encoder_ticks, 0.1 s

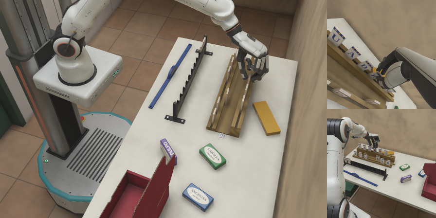R joints -28 33 84 -63 42 38, 764 243 120, 14 -32 -94, 98 16 9, 13, tips 21 48 176, 34 81 178, 9 83 178, -14 57 94, -30 55 84. Torso joints 503. Base. Camera 934 -836 1118, -31 58 -75, 89 45 -2
1733,2426,3008,1330,2526,2480,13,21,48,176,34,81,178,9,83,178,-14,57,94,-30,55,84,503,0,0,2048

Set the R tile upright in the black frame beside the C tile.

1732,2428,3013,1323,2520,2493,6,21,52,177,34,75,178,9,78,178,-14,57,93,-30,55,84,503,0,0,2048
